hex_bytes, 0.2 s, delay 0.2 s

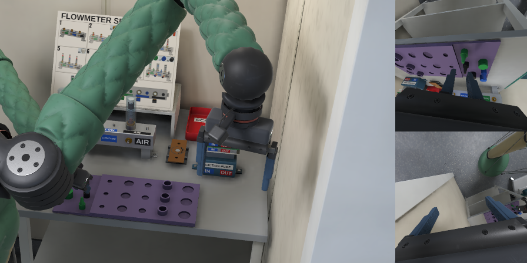R 113 707 958, 0 100 0, -96 0 28, 110. L -254 1188 1510, 24 82 53, -91 0 41, 26. Base. Camera 1272, 4 54 84, 100 -7 0

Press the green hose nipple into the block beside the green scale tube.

80080080080080080000086C7F9864800800800C43800800800
